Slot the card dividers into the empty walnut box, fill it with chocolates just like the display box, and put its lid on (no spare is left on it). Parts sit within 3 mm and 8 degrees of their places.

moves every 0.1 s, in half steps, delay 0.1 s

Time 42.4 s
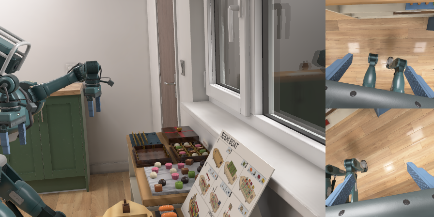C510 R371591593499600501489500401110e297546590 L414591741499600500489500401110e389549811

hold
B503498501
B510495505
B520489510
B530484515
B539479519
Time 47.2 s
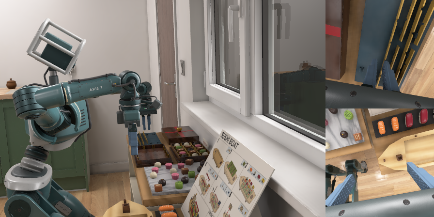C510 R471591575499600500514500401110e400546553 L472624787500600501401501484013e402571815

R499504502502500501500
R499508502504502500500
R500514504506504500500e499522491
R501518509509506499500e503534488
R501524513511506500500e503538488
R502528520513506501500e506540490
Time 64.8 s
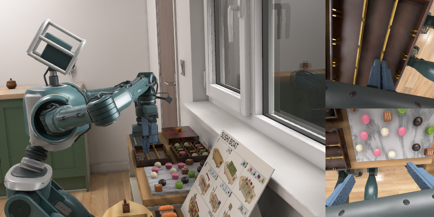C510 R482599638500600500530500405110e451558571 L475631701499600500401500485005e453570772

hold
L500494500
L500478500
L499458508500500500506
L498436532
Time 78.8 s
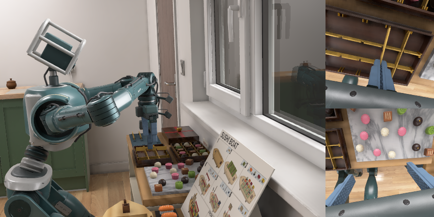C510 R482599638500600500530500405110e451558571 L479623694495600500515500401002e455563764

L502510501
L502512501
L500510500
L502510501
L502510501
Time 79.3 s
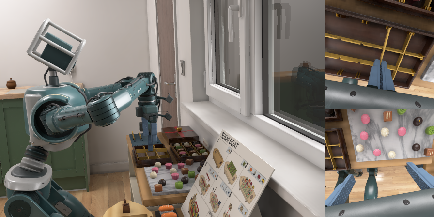C510 R482599638500600500530500405110e451558571 L480625694495600500515500401002e455564764

L502510501499500497500
L500510500500500496500
L498510499e499496502
L498510499502500496500
L500510500500500496500
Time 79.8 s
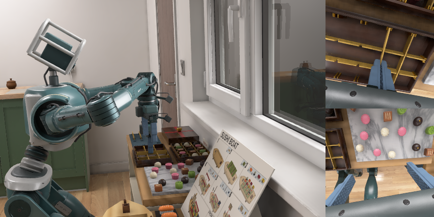C510 R482599638500600500530500405110e451558571 L480628694497600499515500401002e455565765

L500510500500500496500
L500510500501500498500
hold
L500502500
hold
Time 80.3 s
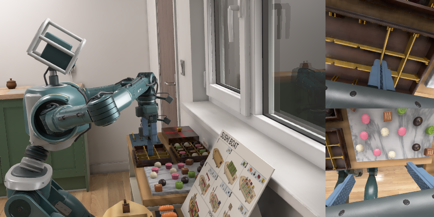C510 R482599638500600500530500405110e451558571 L480631694500600500515500401002e455565764

hold
L500500500500500500514
hold
hold
hold
L500492500
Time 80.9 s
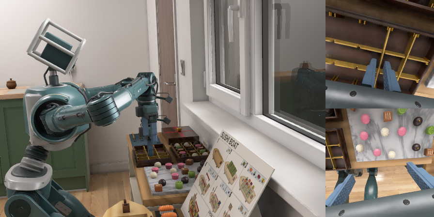C510 R482599638500600500530500405110e451558571 L480631694500600500515500401016e455566765

L500476500
L497452512500506500506
L494434534500514500500
L489440567500528500500
L481466603500546500500e452490589
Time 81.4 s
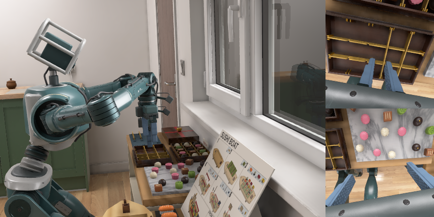C510 R482599638500600500530500405110e451558571 L479620699500600500507500400022e454561768

L477490623500556500500e435498603
L476498631500558500500
L476500631502558501500
L476500631502558501500
L476500631502558501500
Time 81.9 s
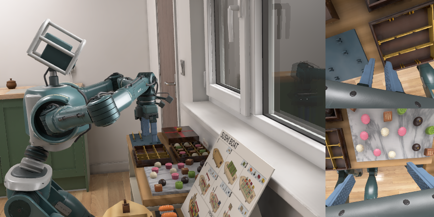C510 R482599638500600500530500405110e451558571 L472617736500600499452499412022e431563799

L475500633502560501500
L477502629500560500500e402514554
L476502631502558501500e401512545
L478500632502558501500e405516536
L476500631502560501500e414514525
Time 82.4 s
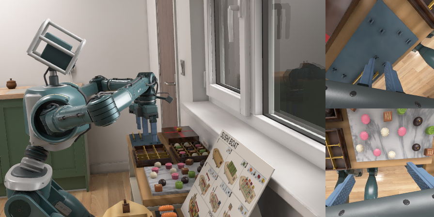C510 R482599638500600500530500405110e451558571 L466617771500600499413499450022e404568814

L478508621502556501500
L480520606502550501500
L484532580502536501500
L493536543
L498530514500504500500
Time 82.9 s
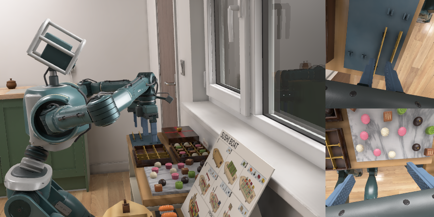C510 R482599638500600500530500405110e451558571 L462622795499600499401499484022e390571817

L500514504
hold
hold
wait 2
L502510494501502498492
L504520491
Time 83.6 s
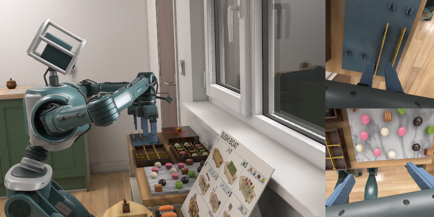C510 R482599638500600500530500405110e451558571 L462624796499600499401499485022e390572817

L503526493
L502526494
L502524496
L501518498
L500510500
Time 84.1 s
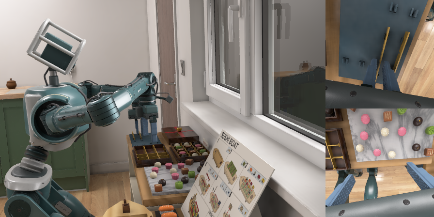C510 R482599638500600500530500405110e451558572 L462631794500600499401500486014e391573817

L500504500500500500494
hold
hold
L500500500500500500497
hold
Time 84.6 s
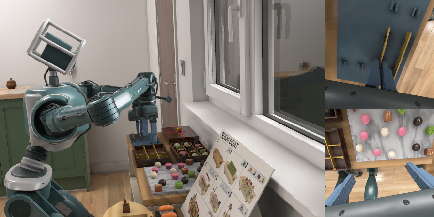C510 R482599638500600500530500405110e451558572 L462632794500600499401500486005e391573817

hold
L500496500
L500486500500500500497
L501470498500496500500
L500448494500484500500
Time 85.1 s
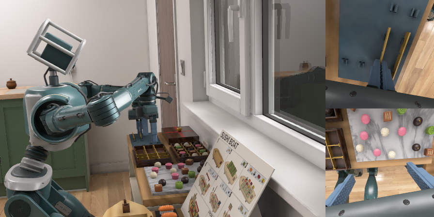C510 R482599638500600500530500405110e451558572 L462630794500600499401500485002e391573817

L503436482502468501500
L510442450501454503500
L516460416501444503500e551478491
L519478391501442503500
L522492379500444500500
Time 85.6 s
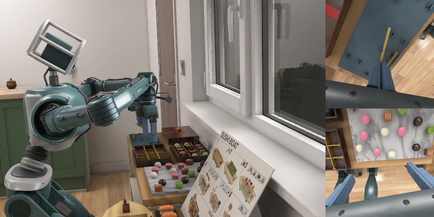C510 R482599638500600500530500405110e451558572 L465616781499600501414499450002e397569816

L522500375500444500500
L522500375499442502500
L521498377499442502500e594476450
L522500375499444502500
L524498376500444500500
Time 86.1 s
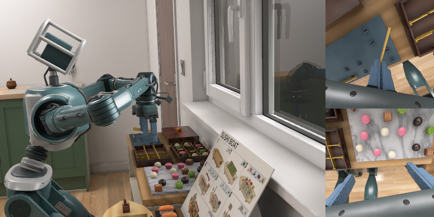C510 R482599638500600500530500405110e451558572 L470616747497600501451499413002e421564806

L523498377500442500500
L521498377500442500500e580482416
L521502377499444502500e571480413
L519514391499450502500
L516528416500460500500
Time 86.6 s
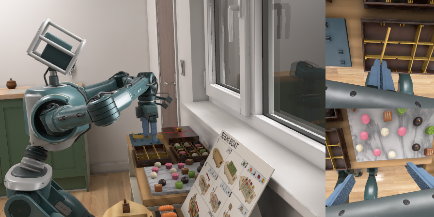C510 R482599638500600500530500405110e451558572 L476617711495600500504501400002e447559779

L509536452498476499500
L503534482
L501522498
hold
hold
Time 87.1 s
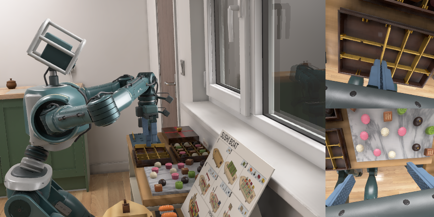C510 R482599638500600500530500405110e451558572 L477623705495600499515500401002e451563774

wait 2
L502504501
L504508502
L501512503
L500512500
L502510501
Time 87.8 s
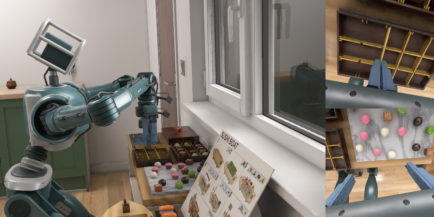C510 R482599638500600500530500405110e451558571 L478625705495600499515500401002e451564774

L504508502
L502508501501500498500
L500510500502500496500
L498510499502500496500
L498510499500500496500
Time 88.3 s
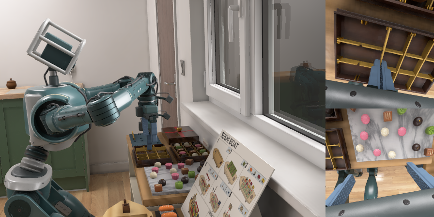C510 R482599638500600500530500405110e451558571 L478628705497600500515500401002e451565774

L498512499500500496500
L500512500502500496500
L500510500
L500508500
hold
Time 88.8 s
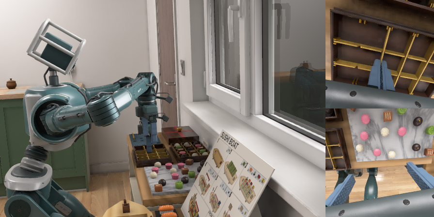C510 R482599638500600500530500405110e451558571 L478630705499600500515501401002e451566774

hold
hold
hold
L500500500500500500514
hold
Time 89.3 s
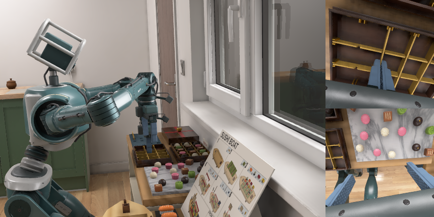C510 R482599638500600500530500405110e451558571 L478631705499600500515501401002e451566774

hold
hold
L500492500
L500478500
L499458508500504500506e492474510
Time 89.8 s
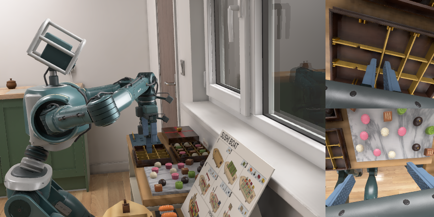C510 R482599638500600500530500405110e451558571 L478630705499600500515501401016e451566774

L494438524500510500500e482464523
L486438548500522500500
L475462581500542500500
L470484604500556500500
L467494616500560500500
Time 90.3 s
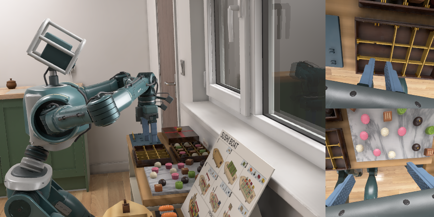C510 R482599638500600500530500405110e451558571 L474617719500600500491500400022e440561789

L466498618500560500500
L466500618502560501500e405514577
L466500618502560501500e401512565
L467500616502562501500e396514558
L465500620502562501500
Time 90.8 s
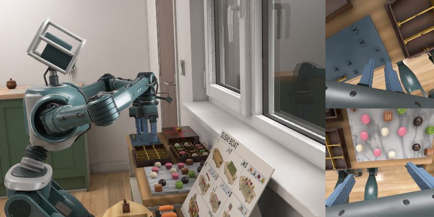C510 R482599638500600500530500405110e451558571 L465617751500600499439499421022e414565810

L466500618502560501500
L466500618502560501500
L466500618502562501500
L467506610502558501500
L472520594500548500500
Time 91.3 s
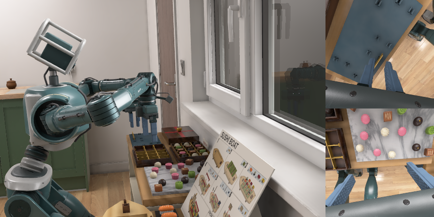C510 R482599638500600500530500405110e451558571 L457617779500600499408500460022e392570816

L482534568500534500500
L491538537502518501500
L496528514
hold
hold
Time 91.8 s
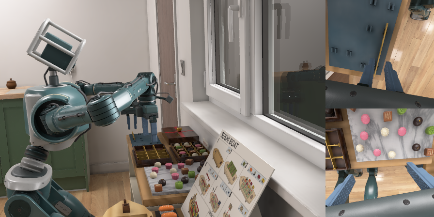C510 R482599638500600500530500405110e451558571 L453624795500600499401500486022e381573817

L501500498
hold
hold
L502510494500500500492
L504520491
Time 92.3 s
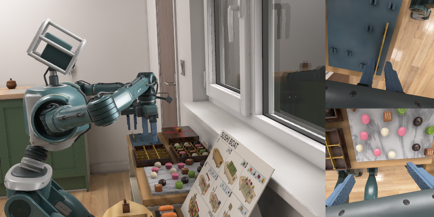C510 R482599638500600500530500405110e451558571 L453624795500600499401500485022e381573817

L505526493500500500494
L502526494
L502524496
L501518498
L502510501
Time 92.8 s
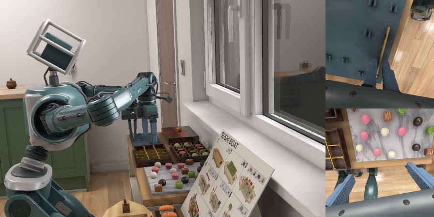C510 R482599638500600500530500405110e451558571 L454631793500600499401500485012e383574817

L499504502500500500495
hold
L498500499500500500497
hold
L500498500
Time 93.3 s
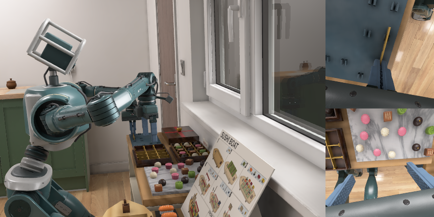C510 R482599638500600500530500405110e451558571 L454632793500600499401500485002e382574817

L502484501
L503466499500496500500
L503446493500480500500
L506434481500462500500
L514444450501448503500
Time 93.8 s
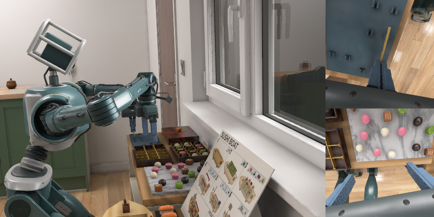C510 R482599638500600500530500405110e451558571 L454623792500600499403500475002e384573817

L526462416501440503500e568478493
L535482391501436503500e587470489
L537492381502434501500
L537498375499434502500
L537500370499434502500
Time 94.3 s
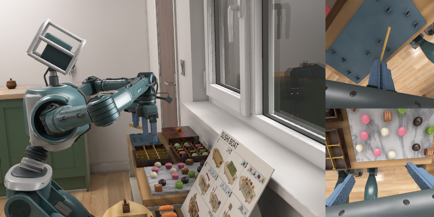C510 R482599638500600500530500405110e451558572 L460616770498600501427499431002e402567814

L538498373500434500500
L538498373500434500500e607476436
L538498373499434502500e603476424
L538502377499436502500e592480419
L534514393500442500500e575492423
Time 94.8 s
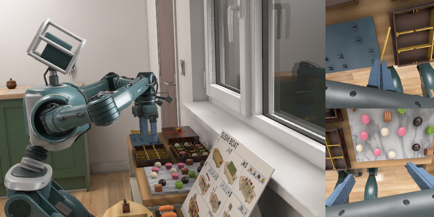C510 R482599638500600500530500405110e451558572 L470615735496600501480500402002e432561798

L526526411500450500500e557500435
L515534448498470499500
L508536480
L503524497
hold
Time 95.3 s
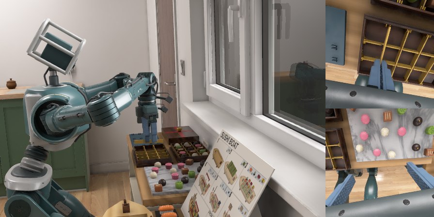C510 R482599638500600500530500405110e451558572 L476623716495600499515500401002e445562784

hold
hold
L500502500
L500506500
L502510501
L502510501
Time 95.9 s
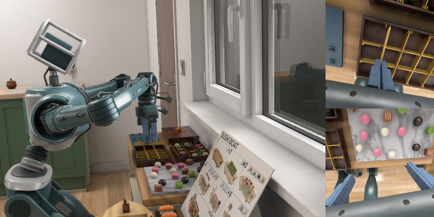C510 R482599638500600500530500405110e451558571 L476624716495600499515500401002e445563784

L500512500
L500510500
L502510501
L502510501
L500510500501500498500
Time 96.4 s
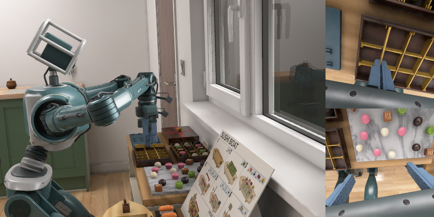C510 R482599638500600500530500405110e451558571 L476626716495600499515500401002e446564784

L500510500502500496500
L500510500500500496500
L500510500500500496500
L500510500500500496500
L498510499
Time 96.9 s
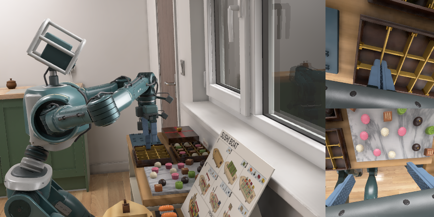C510 R482599638500600500530500405110e451558571 L476629716498600500515500401002e445565784

L497508501
hold
L500502500
hold
hold
R515506495503496497460 L500500500500500500514
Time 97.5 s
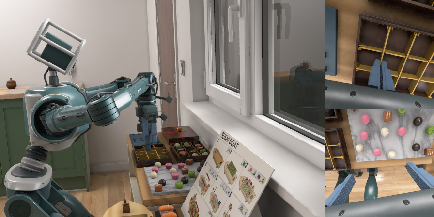C510 R482599638500600500530500405110e451558571 L476631716499600500515500401002e445566784

R533514488506490492460 L500498500
R563524474509482484460 L500484500
R589534463513474479460 L501462503500500500533
R605542457516468476460 L508430512
R612544455518464473461 L516410530501500498500e479454515
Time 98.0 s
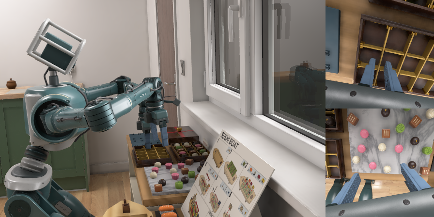C510 R494604633510599507542503409080e448563568 L476627717500600499515500401024e445564785

R616544455519464471500 L531426567503500488500
R614544456518464473500e494524493 L545456601505500478500
R606546464516466472500 L554478620504498476500
R594548472514472476500 L557490623506498476500
R564544487509484484500 L557494623505500478500
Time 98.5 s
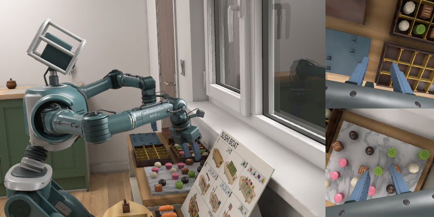C510 R524616622527591530570503428041e446571565 L485611736513599501515499401046e433558796

R533534503503494493500 L556494625505500478500e443512543
R512518507 L554492624506500476500e445514538
L555494623506500476500e453514530
L554508609504500480500
L551522591503500482500
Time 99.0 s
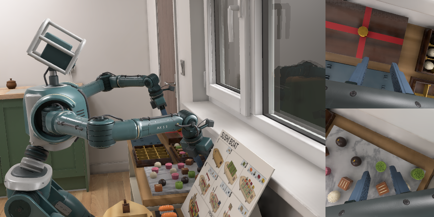C510 R533624620531588535575500434041e449574567 L501609770533594505515500401046e419562807

L540530556
L525532523
L512520503501500498500
hold
hold
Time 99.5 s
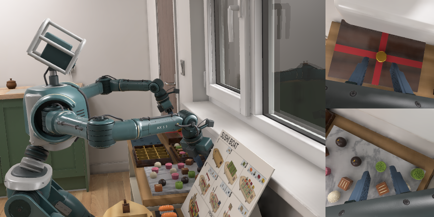C510 R533624620531588535575500434041e449574567 L510616783541591506515500401046e418567808

hold
R507514505500500500497
R513526510 L500500500
R512528512499500502497
R510520508
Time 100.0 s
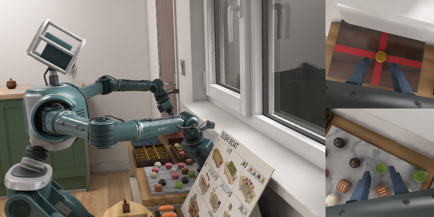C510 R535628622531588535575500434036e451576569 L510616783542591506515500401046e418567808

R507512505
R504506502500500500497
hold
R499500502500500500497
hold
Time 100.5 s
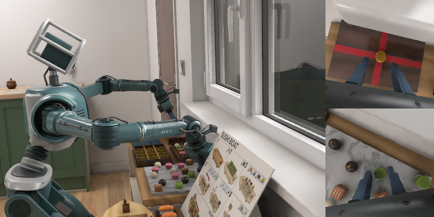C510 R536630623531588535575500434033e452576570 L510616783542591506515500401046e418567808

R500500500500500500497
hold
R500500500500500500497
hold
R498498499
R494486493
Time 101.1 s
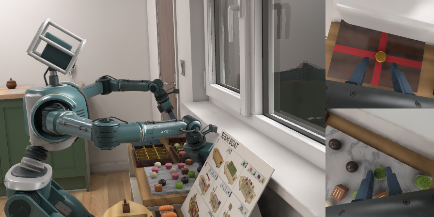C510 R536630623531589535575500434025e452576570 L510616783542591506515500401046e418567808

R489470489501504498500
R473446493501512498500 L500500500
R454434507500518500500
R440452545500520500500
R431482582500520500500e496480498
